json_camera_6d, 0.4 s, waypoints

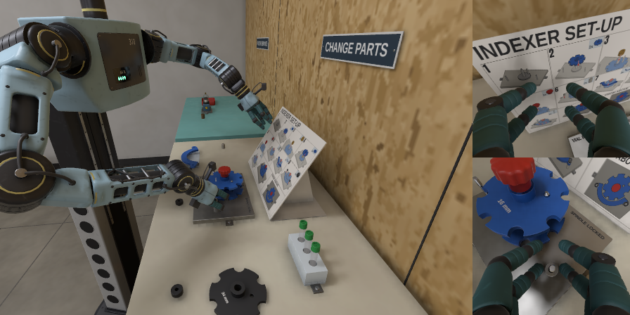R -60 143 801, 40 43 81, 82 23 -52, 20, tips 19 -18 131, 19 18 131, -19 19 131, -19 -19 131. L 120 -146 977, 65 73 23, -17 43 -89, 39, tips 19 27 131, 19 -28 131, -19 -27 131, -19 28 131. Base. Camera 1378, -1 -90 -44
{"right": {"position": [-0.060, 0.143, 0.801], "rotation": [0.409, -0.874, 0.261, 0.822, 0.229, -0.522], "gripper": 0.020, "thumb": [0.019, -0.018, 0.131], "index": [0.019, 0.018, 0.131], "middle": [-0.019, 0.019, 0.131], "ring": [-0.019, -0.019, 0.131]}, "left": {"position": [0.120, -0.146, 0.977], "rotation": [0.744, -0.533, -0.404, -0.170, 0.433, -0.885], "gripper": 0.039, "thumb": [0.019, 0.027, 0.131], "index": [0.019, -0.028, 0.131], "middle": [-0.019, -0.027, 0.131], "ring": [-0.019, 0.028, 0.131]}, "base": [0.000, 0.000, 0.000]}

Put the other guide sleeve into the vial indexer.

{"right": {"position": [-0.063, 0.129, 0.787], "rotation": [0.412, -0.873, 0.260, 0.819, 0.231, -0.525], "gripper": 0.024, "thumb": [0.019, -0.020, 0.131], "index": [0.019, 0.020, 0.131], "middle": [-0.019, 0.020, 0.131], "ring": [-0.019, -0.021, 0.131]}, "left": {"position": [0.109, -0.144, 0.996], "rotation": [0.743, -0.528, -0.412, -0.183, 0.432, -0.883], "gripper": 0.031, "thumb": [0.019, 0.023, 0.132], "index": [0.019, -0.023, 0.131], "middle": [-0.019, -0.022, 0.131], "ring": [-0.019, 0.023, 0.131]}, "base": [0.000, 0.000, 0.000]}
